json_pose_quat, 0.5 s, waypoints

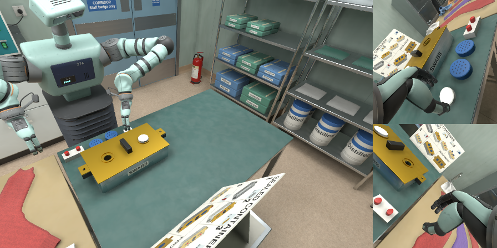R 496 -261 978, -3 0 -100, 100 1 -3, 34, tips 13 16 104, 18 63 105, 3 63 105. L 473 82 891, 0 0 -100, -90 44 0, 52, tips 13 -7 105, 18 -71 105, 4 -72 105. Base. Camera 1175 -193 1517, -55 52 -65, 65 76 6
{"right": {"position": [0.496, -0.261, 0.978], "rotation": [0.012, -0.704, -0.710, 0.012], "gripper": 0.034, "thumb": [0.013, 0.016, 0.104], "index": [0.018, 0.063, 0.105], "middle": [0.003, 0.063, 0.105]}, "left": {"position": [0.473, 0.082, 0.891], "rotation": [0.001, 0.531, -0.847, 0.000], "gripper": 0.052, "thumb": [0.013, -0.007, 0.105], "index": [0.018, -0.071, 0.105], "middle": [0.004, -0.072, 0.105]}, "base": [0.000, 0.000, 0.000]}

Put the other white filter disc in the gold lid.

{"right": {"position": [0.497, -0.261, 0.978], "middle": [0.003, 0.062, 0.105]}, "left": {"position": [0.475, 0.081, 0.857], "thumb": [0.013, -0.006, 0.105]}}
